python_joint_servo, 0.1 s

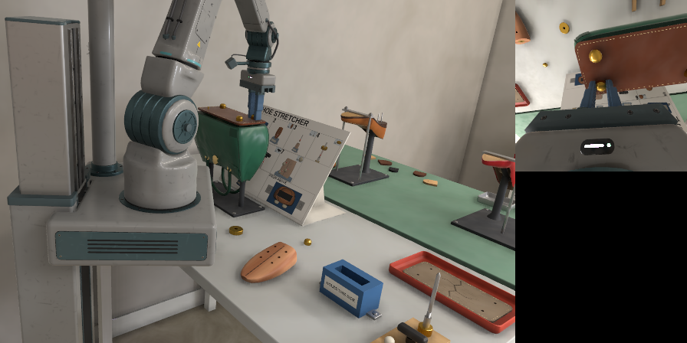R joints -49 18 11 110 -5 52 36, 300 387 287, 1 0 -100, -45 89 0, 19. Torso joints 555. Base. Camera 104 -886 555, 16 93 -32, 99 -14 9
arm.servo_j([-0.861, 0.322, 0.186, 1.914, -0.079, 0.906, 0.621])
arm.gripper.move(0.019)
torso.move(0.555)
base.move(0.000, 0.000, 0.000)

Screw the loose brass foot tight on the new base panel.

arm.servo_j([-0.940, 0.314, 0.091, 1.918, -0.036, 0.898, 1.114])
arm.gripper.move(0.000)
